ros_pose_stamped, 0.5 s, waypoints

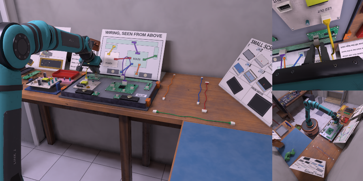R 894 239 874, 55 8 -83, -14 99 0, 16. Base. Camera -105 -508 1347, 81 40 -44, 44 -90 -1
pose: {position: {x: 0.8935, y: 0.2393, z: 0.8739}, orientation: {x: -0.068, y: 0.955, z: 0.020, w: 0.287}}
gripper: {position: 0.0163}
base: {forward: 0.0000, left: 0.0000, turn_left: 0.000}

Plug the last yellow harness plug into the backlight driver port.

pose: {position: {x: 0.8980, y: 0.2393, z: 0.8639}, orientation: {x: -0.069, y: 0.954, z: 0.019, w: 0.291}}
gripper: {position: 0.0119}
